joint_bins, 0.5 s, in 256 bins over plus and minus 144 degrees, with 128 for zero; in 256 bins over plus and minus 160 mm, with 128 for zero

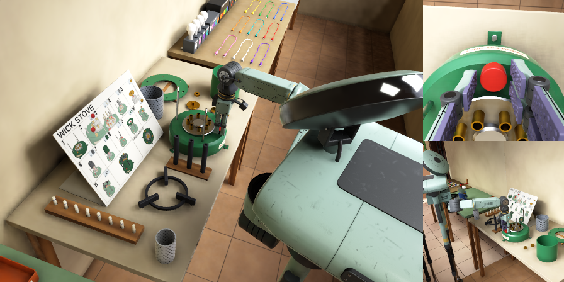R joints 92 112 -95 94 -68 84 159, 610 -366 100, 0 0 -100, -35 94 0, 37. Torso joints 618. Base. Camera 93 538 959, 39 -63 -67, -80 -60 10

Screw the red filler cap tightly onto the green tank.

128 124 132 128 124 132 78 79 128 128 128 128
